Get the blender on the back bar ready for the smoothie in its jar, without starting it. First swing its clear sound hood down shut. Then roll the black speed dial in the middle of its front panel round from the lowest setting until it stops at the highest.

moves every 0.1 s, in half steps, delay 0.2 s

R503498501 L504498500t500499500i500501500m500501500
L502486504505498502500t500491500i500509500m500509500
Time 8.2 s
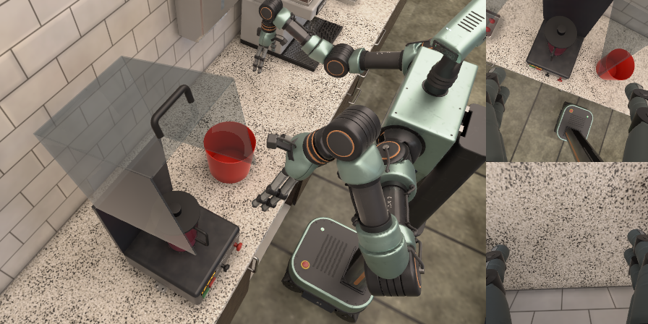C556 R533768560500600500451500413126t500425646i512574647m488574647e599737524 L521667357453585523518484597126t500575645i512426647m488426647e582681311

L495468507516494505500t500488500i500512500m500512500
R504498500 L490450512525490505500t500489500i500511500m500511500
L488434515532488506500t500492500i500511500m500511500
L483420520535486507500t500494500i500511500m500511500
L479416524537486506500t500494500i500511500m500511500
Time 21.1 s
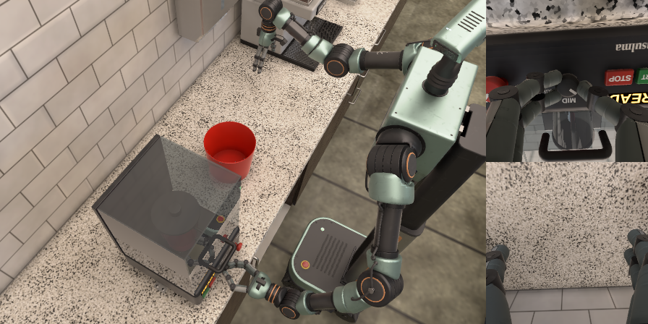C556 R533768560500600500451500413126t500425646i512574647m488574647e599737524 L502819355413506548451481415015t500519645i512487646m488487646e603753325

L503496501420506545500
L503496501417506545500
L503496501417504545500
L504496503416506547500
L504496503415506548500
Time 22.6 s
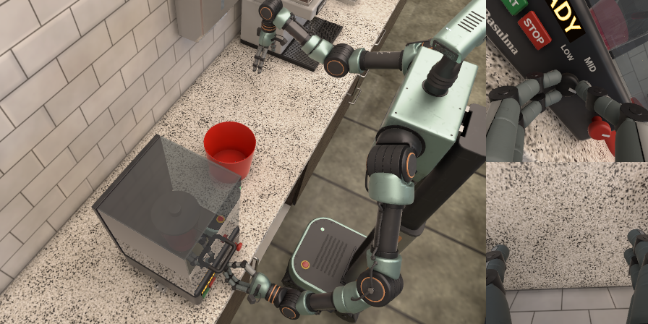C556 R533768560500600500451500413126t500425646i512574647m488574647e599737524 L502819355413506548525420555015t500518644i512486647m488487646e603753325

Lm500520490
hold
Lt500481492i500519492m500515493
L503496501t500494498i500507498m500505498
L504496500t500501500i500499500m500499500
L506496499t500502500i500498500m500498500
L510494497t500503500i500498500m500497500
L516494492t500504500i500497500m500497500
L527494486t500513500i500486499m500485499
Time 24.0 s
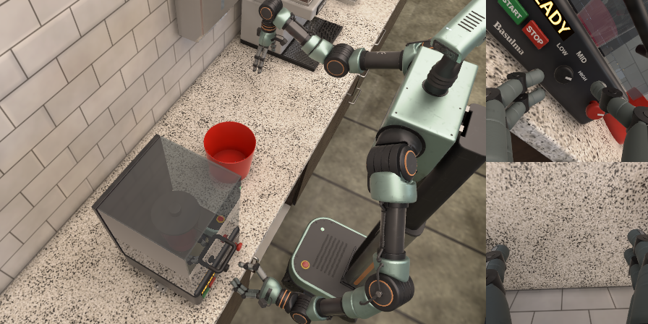C556 R533768560500600500451500413126t500425646i512574647m488574647e599737524 L512816349413506549527424559053t500536646i512466647m488466647e606747321

L541476479
L524484490
hold
hold
hold
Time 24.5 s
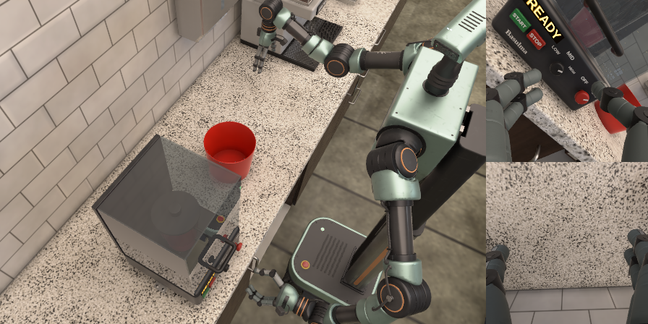C556 R533768560500600500451500413126t500425646i512574647m488574647e599736524 L523811343413506549527424559055t500536646i512464647m488465646e609736314

hold
hold
hold
hold
hold
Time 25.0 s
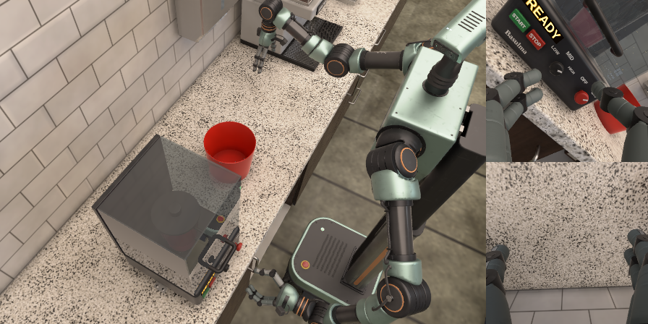C556 R533768560500600500451500413126t500425646i512574647m488574647e599736524 L523811343413506549528424559055t500536646i512464647m488465646e609736314

hold
hold
hold
hold
hold
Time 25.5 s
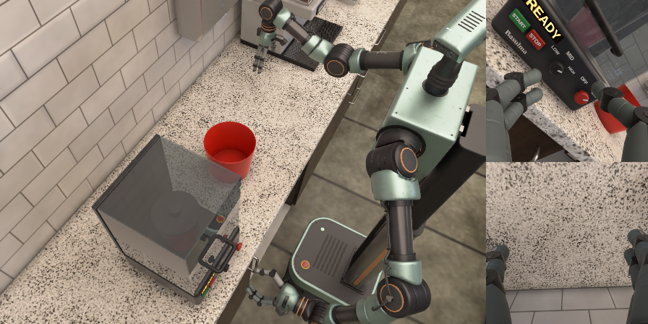C556 R533768560500600500451500413126t500425646i512574647m488574647e599736524 L523811343413506549528424559055t500536646i512464647m488465646e609736314

hold
hold
hold
hold
hold
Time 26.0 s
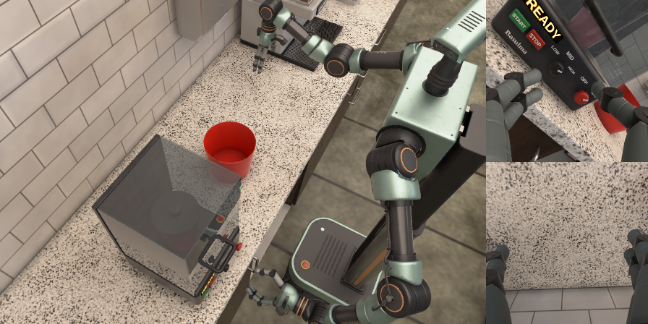C556 R533768560500600500451500413126t500425646i512574647m488574647e599736524 L523811343413506549528424559055t500536646i512464647m488465646e609736314

done
